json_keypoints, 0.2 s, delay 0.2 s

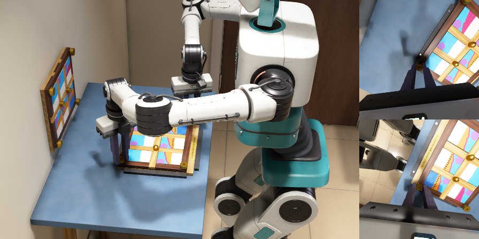R 282 -113 43, 0 0 -100, 95 31 0, 22. L 481 118 44, 0 1 -100, -75 -66 0, 22. Base. Camera 174 1424 1207, 8 -79 -60, -99 -11 1
{"right": {"points": [282.7, -112.4, 163.5, 262.2, -119.1, 43.5, 302.3, -106.1, 43.4]}, "left": {"points": [481.6, 117.0, 164.4, 465.5, 103.7, 44.3, 497.1, 131.7, 44.4]}, "base": [0.0, 0.0, 0.000]}

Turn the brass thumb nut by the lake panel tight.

{"right": {"points": [283.1, -111.3, 163.4, 270.7, -102.9, 43.4, 294.9, -120.9, 43.4]}, "left": {"points": [481.9, 117.5, 164.3, 466.6, 121.1, 44.4, 496.3, 114.3, 44.3]}}
